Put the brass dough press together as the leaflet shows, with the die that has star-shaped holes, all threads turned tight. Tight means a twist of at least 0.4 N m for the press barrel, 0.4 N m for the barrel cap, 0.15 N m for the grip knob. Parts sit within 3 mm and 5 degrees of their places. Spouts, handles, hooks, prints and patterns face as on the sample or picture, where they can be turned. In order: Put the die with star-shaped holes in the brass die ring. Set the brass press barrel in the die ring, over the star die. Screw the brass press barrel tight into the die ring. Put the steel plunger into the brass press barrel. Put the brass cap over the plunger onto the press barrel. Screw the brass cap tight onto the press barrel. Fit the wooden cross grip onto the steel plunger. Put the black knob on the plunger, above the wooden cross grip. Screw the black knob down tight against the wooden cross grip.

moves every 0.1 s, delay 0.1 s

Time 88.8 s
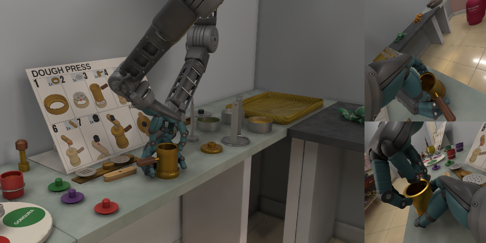C516 R490607507541557429414499449084t515498624i523600625m506594625r490540564e520527619 L492592509501600499406501465054t507489624i526421625m509419625r490457556e512488451

Rt500502500i500496500r500500502 L501501499500485501500t514453486
Ri500492501 L501501499500479501500
Rt500501500i500492501 L500500500500475501500t510453486
L500500500500473500500
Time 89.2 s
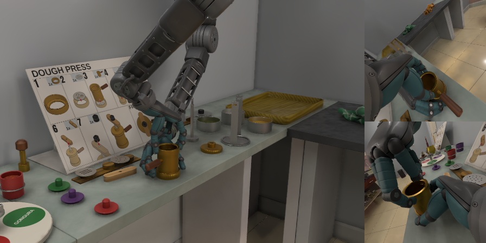C516 R490607507542557429414499449078t515501624i524594625m507593625r490540566e520527619 L492592509501600500420500440055t518490625i524419625m506420624r490457556e517488447

L500500500500472500500e518497487
L500500500500472500500
L500500500500475501500
L500500500500480501500i498524495m500519494
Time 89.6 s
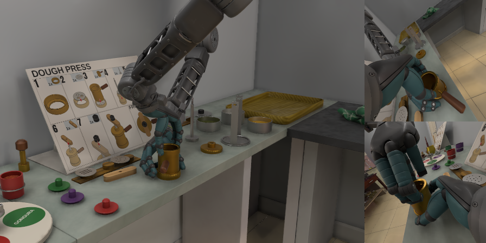C516 R490607507541557429414499449077t515501624i524593625m507593625r490540566e520527619 L492592509501600500448500414055t521490625i523419625m506421624r490457556e525487442

L500500500500487500500
L500500500500494500500
hold
hold
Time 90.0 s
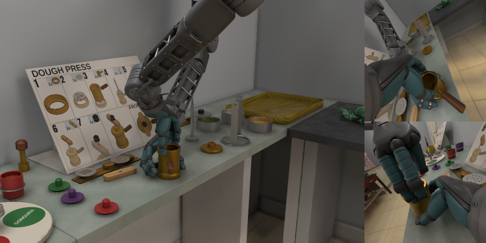C516 R490607507541557429414499449077t515501624i524593625m507593625r490540566e520527619 L492591509501600500459500409055t522490625i523419625m506421624r490457556e528487440

Rt500498500i500502500m500502500 Lt501472495i499513498m500511497
Lt500497500i500501500m500501500
Rm500501500 Lt500502500i500498500m500498500
Lt500504500i500496500m500496500
Lt499509499i500491500m500491500r500501502
Lt496509499i500489500m500488501r500501505
